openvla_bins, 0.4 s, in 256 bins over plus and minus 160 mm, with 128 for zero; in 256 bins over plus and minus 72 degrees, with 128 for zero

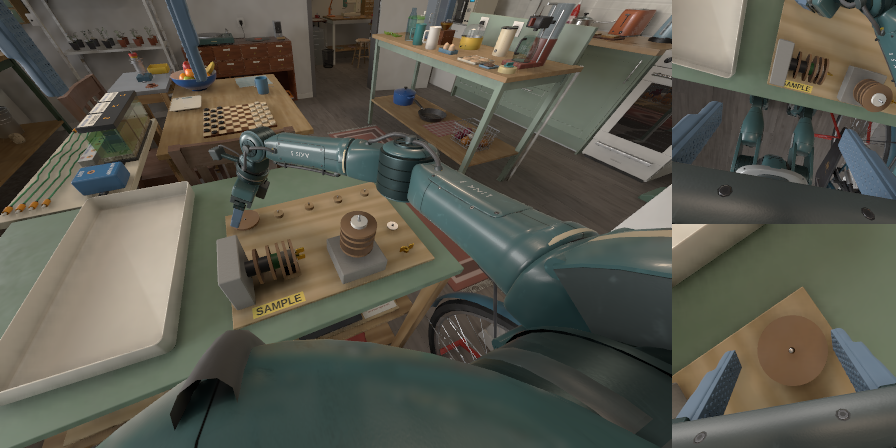R -251 -37 614, -45 62 65, 1 -72 70, 85. L -196 -143 219, 0 69 73, 93 -27 25, 110. Base. Head -22 46. Camera 484, 0 -69 -73

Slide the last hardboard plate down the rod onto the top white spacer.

129 130 133 128 128 128 198 128 128 128 128 128 128 255 128 128 128 128 128
